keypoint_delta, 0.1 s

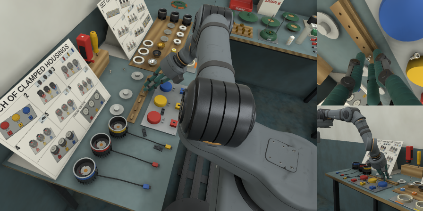R 19 690 654, -58 81 1, 81 58 -1, 19. Base. Camera 1521, 8 78 62, 99 -10 0

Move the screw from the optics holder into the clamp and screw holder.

R500480501501500500501500501
